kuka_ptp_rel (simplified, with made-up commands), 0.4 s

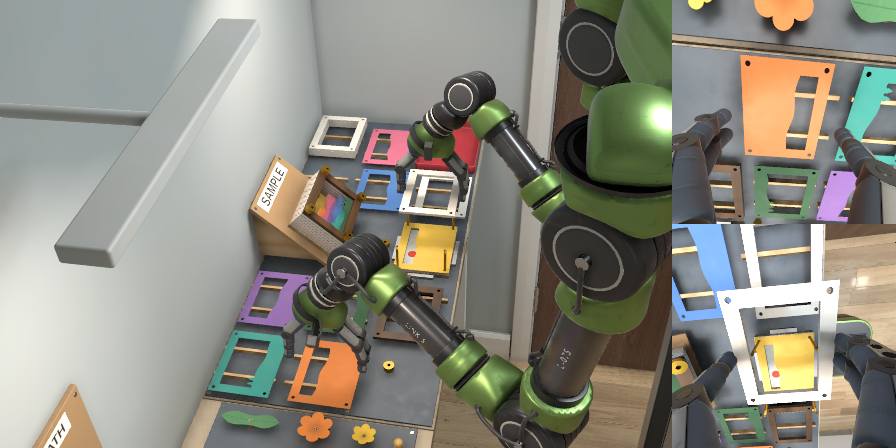R joints 35 -10 136 22 -91 151, 375 -377 102, 0 0 -100, -100 -2 0, 104, tips 0 -61 146, 12 61 147, -12 61 147. L joints -28 3 112 -18 -80 -154, 490 39 49, 0 0 -100, 100 1 0, 113, tips 0 66 146, 12 -65 147, -12 -65 147. Torso joints 593. Base. Camera 158 946 1128, 24 -74 -63, -97 -24 -8

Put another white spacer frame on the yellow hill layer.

R: PTP_REL {A1 -1.20, A2 -0.44, A3 0.50, A4 -0.69, A5 0.31, A6 0.92}
R: GRIP(90.0)
L: GRIP(113.5)
